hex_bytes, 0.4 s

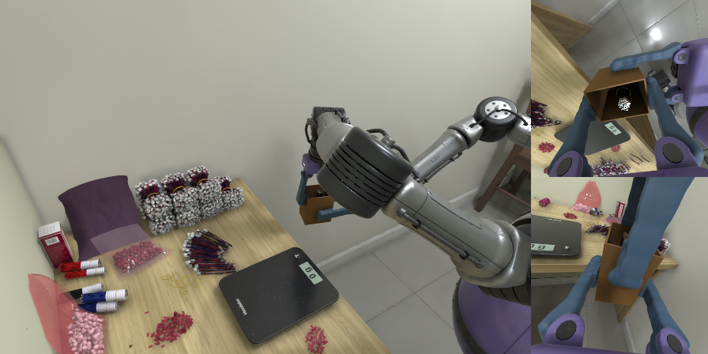R 154 589 685, -97 17 -17, -18 0 98, 52. L 144 553 681, 0 100 0, 98 0 21, 74. Camera 649, 1 59 81, 100 -2 0

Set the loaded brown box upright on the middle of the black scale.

8008008008008008001A580080080080080080046F
